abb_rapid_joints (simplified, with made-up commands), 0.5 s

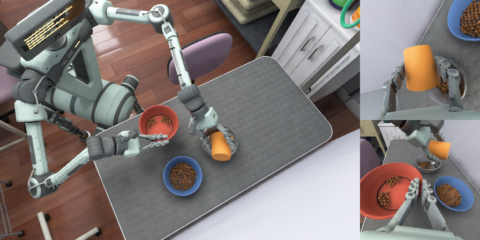R joints 37 53 -14 122 -108 68 15, 594 -180 968, 67 55 -49, 55 -82 -15, 6. L joints 102 6 -100 62 73 -44 -14, 808 -121 956, 70 -36 -61, -71 -27 -65, 73. Torso joints 283. Camera 734 -392 1779, -13 35 -93, 93 37 1
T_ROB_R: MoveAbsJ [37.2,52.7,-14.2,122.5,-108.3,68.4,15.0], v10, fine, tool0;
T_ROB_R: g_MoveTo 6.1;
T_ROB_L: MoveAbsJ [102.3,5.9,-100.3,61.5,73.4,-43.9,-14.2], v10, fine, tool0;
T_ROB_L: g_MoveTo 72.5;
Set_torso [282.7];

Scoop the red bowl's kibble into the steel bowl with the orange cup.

T_ROB_R: MoveAbsJ [37.2,52.8,-14.1,122.4,-108.2,68.4,15.0], v10, fine, tool0;
T_ROB_R: g_MoveTo 0.4;
T_ROB_L: MoveAbsJ [102.4,5.9,-100.3,61.6,73.4,-43.9,-14.1], v10, fine, tool0;
T_ROB_L: g_MoveTo 66.7;
